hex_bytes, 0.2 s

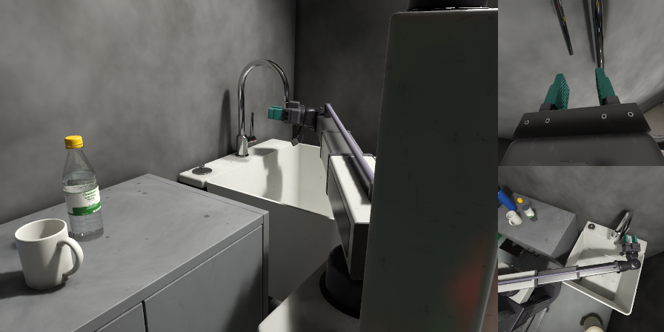R 87 287 1436, -96 -8 26, -26 -5 -97, 46. Base. Camera 1309, 0 33 95, 100 1 0

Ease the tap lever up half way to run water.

85C77D9AC833868801AE9800800800
